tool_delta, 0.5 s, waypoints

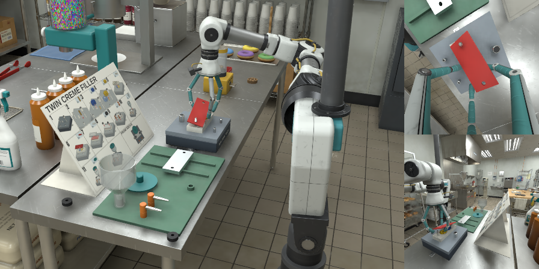R 32 710 1548, -3 100 -1, -23 0 97, 57, tips 0 -35 199, 30 18 199, -30 17 199. Base. Camera 808, 1 46 89, 100 -2 0

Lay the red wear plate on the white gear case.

R500500501500500500506t500497500i503501500m496501500 B500500500
